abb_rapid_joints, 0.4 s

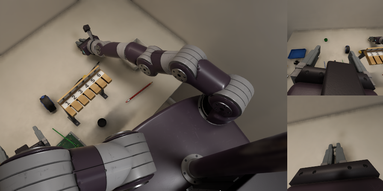R joints -20 87 35 9 33 -4 149, 704 37 40, 76 24 -61, 29 -96 -1, 12. L joints 77 -1 39 136 -71 -58 -2, 294 401 315, 85 14 -50, 9 -99 -13, 94. Torso joints 807. Base. Camera 37 223 1025, 25 -29 -92, -54 -83 11
T_ROB_R: MoveAbsJ [-20.0,86.9,34.8,8.9,33.4,-4.1,148.9], vmax, fine, tool0;
T_ROB_R: g_MoveTo 11.9;
T_ROB_L: MoveAbsJ [76.8,-1.3,38.9,136.3,-70.8,-57.8,-2.0], vmax, fine, tool0;
T_ROB_L: g_MoveTo 94.0;
Set_torso [807.2];
Set_base [0.0,0.0,0.0];

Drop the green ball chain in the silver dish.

T_ROB_R: MoveAbsJ [-20.1,74.8,48.1,8.1,33.1,-4.2,149.2], vmax, fine, tool0;
T_ROB_R: g_MoveTo 30.8;
T_ROB_L: MoveAbsJ [76.9,-1.3,38.9,136.3,-70.9,-57.8,-2.1], vmax, fine, tool0;
Set_base [0.2,0.0,0.0];
